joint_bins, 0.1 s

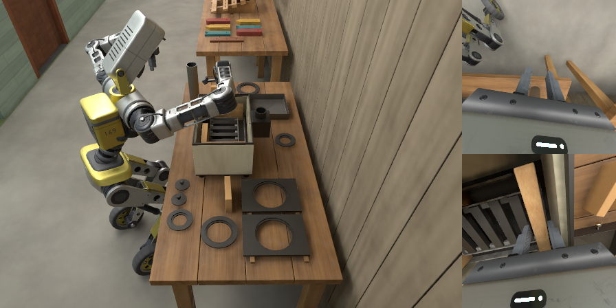R joints 111 28 -106 92 -71 83 95, 465 -98 164, 1 2 -100, 56 83 2, 34. L joints 110 87 -89 115 -80 109 -14, 330 400 202, 0 0 -100, 70 72 0, 29. Torso joints 228. Base. Camera -246 -1197 1065, 41 61 -68, 82 -57 -1

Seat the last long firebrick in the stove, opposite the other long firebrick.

128 128 128 128 128 128 128 92 128 128 128 128 128 128 128 67 128 128 128 128
